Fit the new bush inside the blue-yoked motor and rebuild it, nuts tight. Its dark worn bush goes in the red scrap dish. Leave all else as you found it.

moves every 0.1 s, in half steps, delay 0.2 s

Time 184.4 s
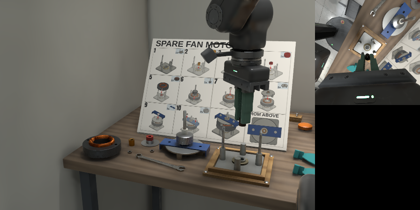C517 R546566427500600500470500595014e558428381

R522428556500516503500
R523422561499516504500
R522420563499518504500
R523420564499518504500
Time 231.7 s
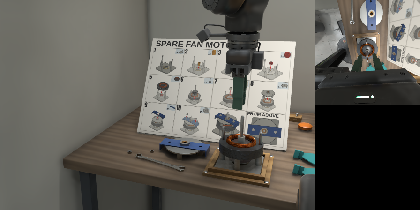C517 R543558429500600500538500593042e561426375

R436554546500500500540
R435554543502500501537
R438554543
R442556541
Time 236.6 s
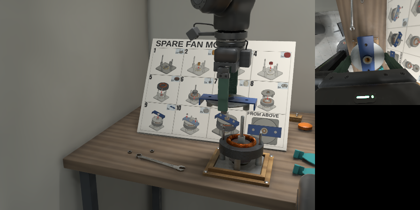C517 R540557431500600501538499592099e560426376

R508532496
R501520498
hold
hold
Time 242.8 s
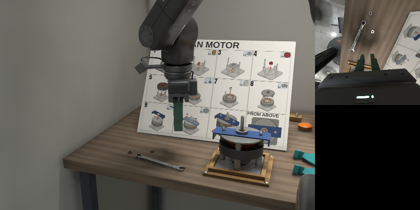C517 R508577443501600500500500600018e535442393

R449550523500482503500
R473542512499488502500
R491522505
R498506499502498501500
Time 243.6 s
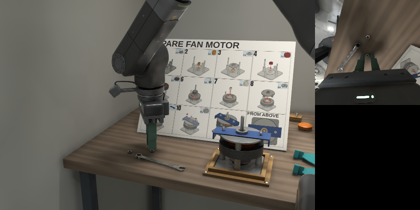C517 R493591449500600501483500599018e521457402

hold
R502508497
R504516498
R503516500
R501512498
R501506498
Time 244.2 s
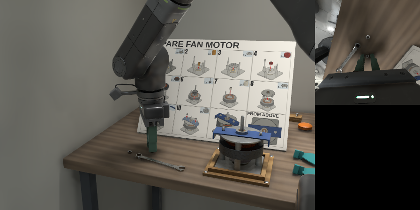C517 R493593449500600500483500599018e520459402

hold
R501498498500500500482
hold
hold
hold
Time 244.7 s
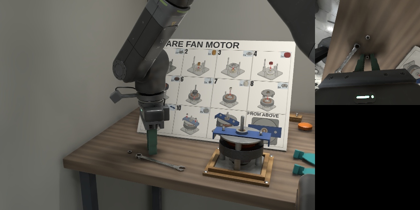C517 R493595449500600500483500599018e520460403

hold
hold
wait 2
R512476494500490500500
R526454490500478500500
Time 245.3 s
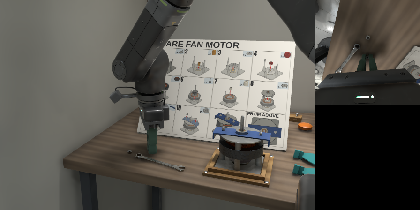C517 R493595449500600500483500599009e520460403

R550442478500464500500
R572440467500454500500
R584442461500452500500
R586446461500454500500
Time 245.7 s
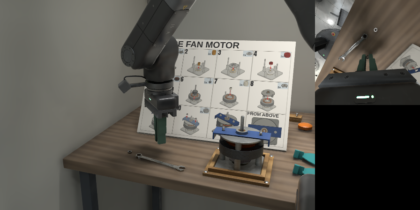C517 R501585446500600500463500593009e525452399

R588448462500454500500
R588446462498454499500
R589446461500454497500
R586448461501454498500
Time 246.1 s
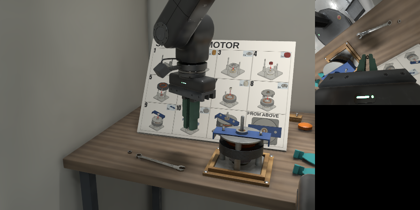C517 R518575439499600501436499577009e540439391

R586448461500454500500
R588448462498454499500
R585456463498454499500
R578468465501454498500
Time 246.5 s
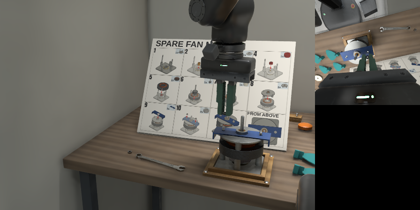C517 R539562430499600500412499547009e555429380

R561502474501452498500
R539534482500454500500
R519552492498464499500
R507548498501474498500
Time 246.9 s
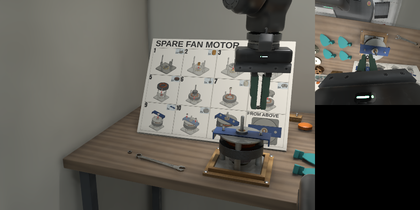C517 R553557424499600501402499517009e566424371

R503528500500486500500
R501508498
hold
hold
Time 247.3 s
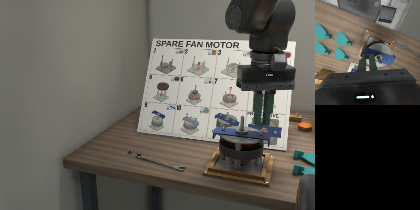C517 R556567423500600500400500497009e562427379

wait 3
R501500498
R501502498
R501504498
R501506498
R501508498
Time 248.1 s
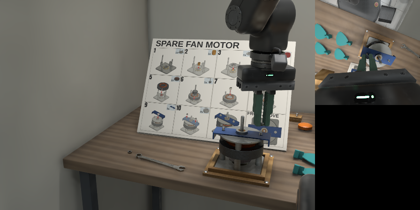C517 R555567423500600500400500497009e562427380

R501508498
R501508498
R500508500
R500508500
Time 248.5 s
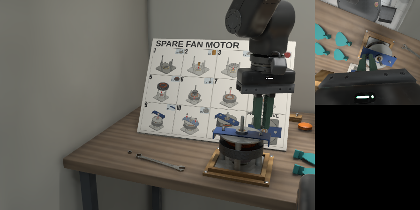C517 R555569423500600500400500497009e561428381

R503508500
R503508500
R501510498
hold
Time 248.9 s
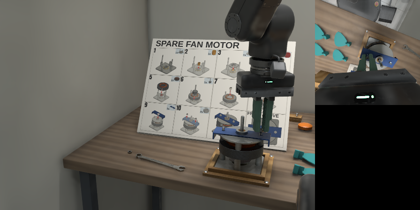C517 R555571423500600500400500497009e560429383

R500502500
R501500498
hold
hold
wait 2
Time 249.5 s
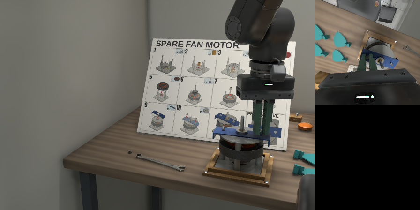C517 R555572423500600500400500497009e559429384

hold
R500500500502530501500
R500500500500562500500
R500500500500586500500
R500500500500602500500
R500500500500610500500
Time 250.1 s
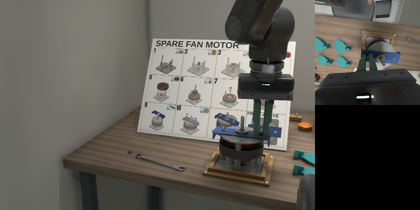C517 R555572423500600500402500520009e559429384

R500500500500610500500
R501500498500610500500
R501500498500610500500
R501500498500610500500
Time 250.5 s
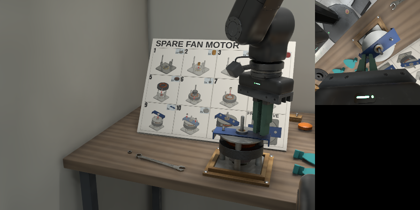C517 R555572423500600500454500589009e559429384

R501500498500610500500
R501500498500610500500
R501500498500610500500
R501500498500612500500
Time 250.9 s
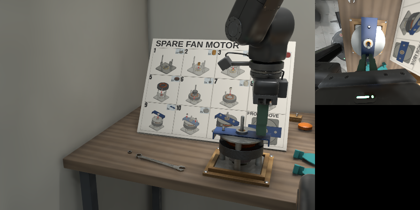C517 R555572423500600501535499594009e559429384

R501500498500612500500
R501500498500610500500
R501500498500610500500
R501500498499610502500
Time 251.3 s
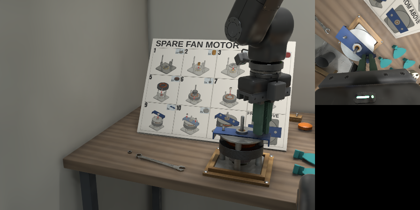C517 R555572423501600500593499536009e559429384

R501500498499610502500
R501500498500610500500
R501500498500610500500
R501500498500610500500
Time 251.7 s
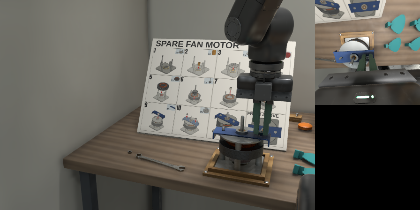C517 R555572423500600500590499456009e559429384

R501500498500610500500
R501500498500610500500
R501500498500610500500
R501500498500610500500
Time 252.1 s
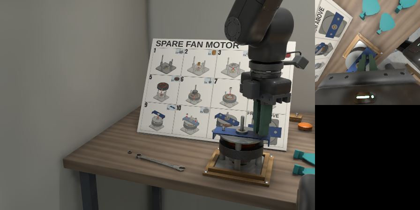C517 R555572423500600500537500407009e559429385

R501500498500608500500
R501500498500594500500
R501500498500576500510
R501500498500544500509
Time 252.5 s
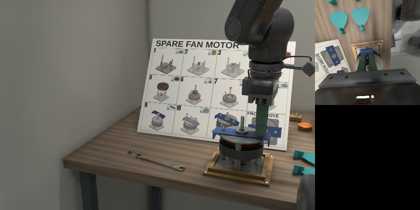C517 R555572423500600500449500414009e559429385

hold
hold
R500498500500494500500
R500498500500464500500
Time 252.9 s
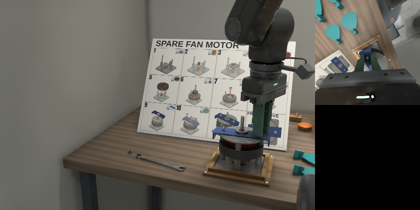C517 R555572423500600500428500431019e559429385

R501500498502430501500
R501500498502406501500
R503498500500394500500
R503498500500390500500
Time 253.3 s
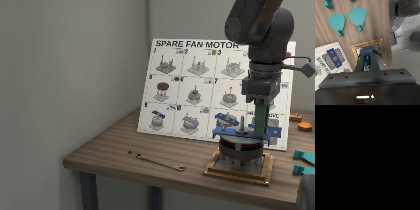C517 R555572423500600500457500410018e559429385

R501500498500390500500
R501500498500390500500
R501500498500390500500
R501498498500390500500
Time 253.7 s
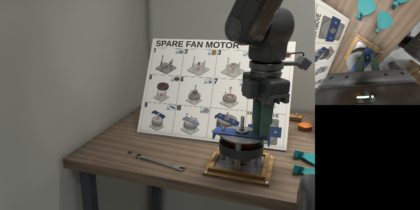C517 R555572423500600500528500404018e559429385

R501498498500390500500
R501500498500390500500
R501500498500390500500
R501500498500390500500
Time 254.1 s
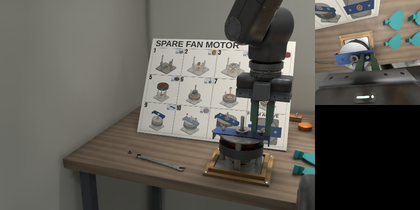C517 R555572423500600500590500456018e559429384

R503498500500390500500
R503498500500390500500
R500500500500390500500
R500500500500390500500
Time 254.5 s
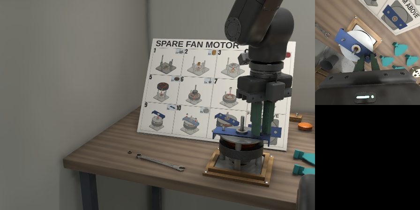C517 R556572423500600500589500546018e559429385

R501500498500390500500
R501498498502390501500
R501498498502390501500
R501498498501390498500
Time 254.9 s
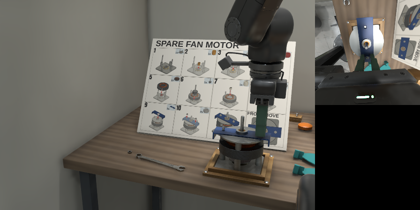C517 R555572423500600500526500597018e559429385

R501500498501390498500
R501500498500390500500
R503500500500390500500
R503498500500400500500
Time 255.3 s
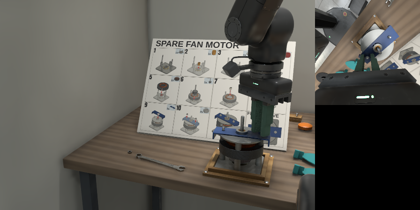C517 R555572423500600501455500589018e559429384

R501498498500416500500
R501500498500450500500
R501500498500482500500
hold
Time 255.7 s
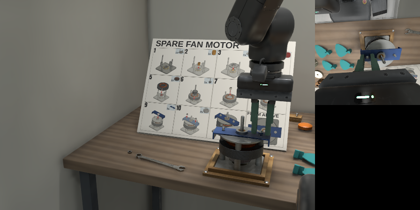C517 R555572423500600500405500531018e559429384

R501498498502500501482
hold
hold
R500500500
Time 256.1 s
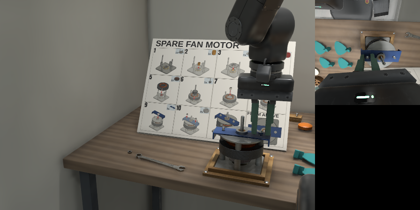C517 R555572423500600501404500527018e559429384

hold
hold
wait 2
R501500498500536500500
R501500498500574500500
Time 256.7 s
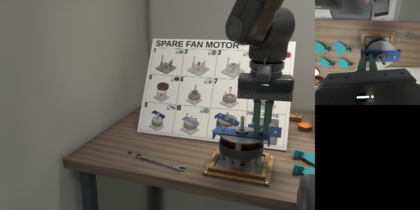C517 R555572423500600501404500527009e559429384

R501500498499596502500
R501500498499606502500
R501500498500610500500
R501500498500610500500
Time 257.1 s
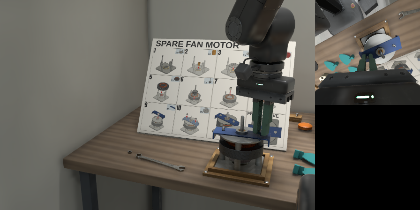C517 R555572423500600501433499575009e559429384

R501500498499610502500
R501500498500610500500
R501500498500610500500
R501500498499610502500
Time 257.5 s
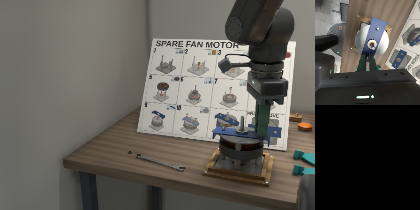C517 R555572423500600501500499600009e559429384

R501500498500610500500
R501500498500610500500
R501500498500610500500
R501500498500610500500
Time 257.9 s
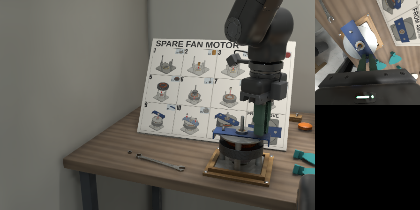C517 R555572423501600500574499567009e559429384

R501500498500610500500
R501500498500610500500
R501500498500610500500
R501500498500610500500
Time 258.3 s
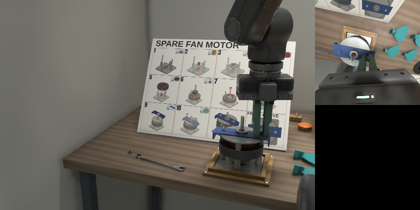C517 R555572423501600500600499491009e559429385

R501500498500612500500
R501500498500612500500
R501500498502610501500
R501500498500610500500
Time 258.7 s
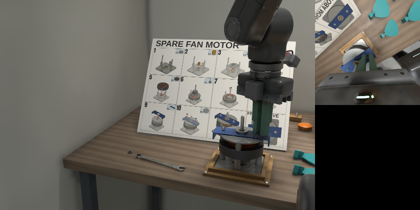C517 R555572423501600499560499420009e559429385

R501500498500610500500
R501500498500608500500
R500500500500600500500
R500500500500584500510
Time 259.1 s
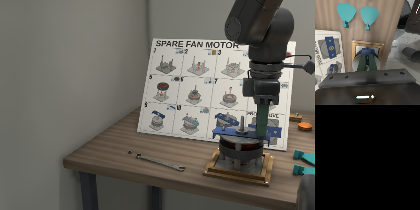C517 R555572423500600500471500404009e559429385

R501500498500550500500
R501500498500518500500
hold
hold
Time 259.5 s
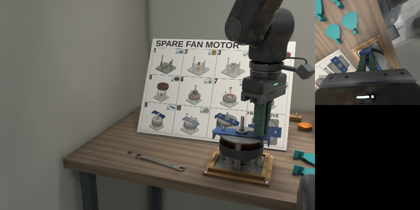C517 R555572423500600500428500431009e559429385

hold
R500500500500494500500
R500500500500464500500
R501498498502430501500
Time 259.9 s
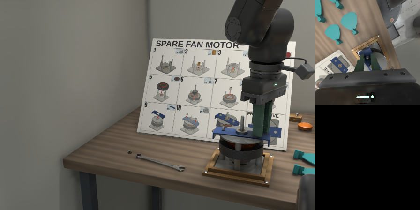C517 R555572423500600499428499430019e559429385

R501498498502406501500
R503500500500394500500
R503500500500390500500
R501498498500390500500
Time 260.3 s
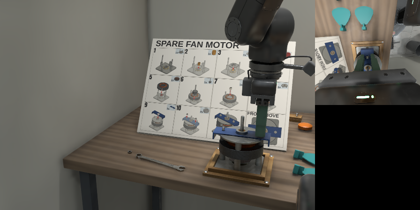C517 R555572423500600500476500403019e559429385

R501498498500390500500
R501500498500390500500
R501500498500390500500
R501500498500390500500
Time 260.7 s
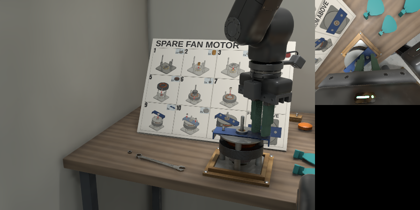C517 R555572423500600500556500417019e559429385

R501498498500390500500
R501498498500390500500
R501500498500390500500
R503500500500390500500
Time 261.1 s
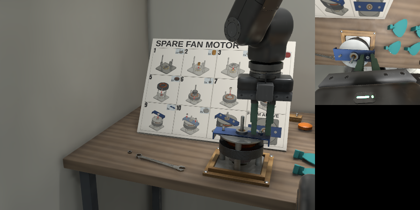C517 R555572423500600500599500486019e559429385

R503500500500390500500
R501498498500390500500
R501500498500390500500
R501500498500390500500
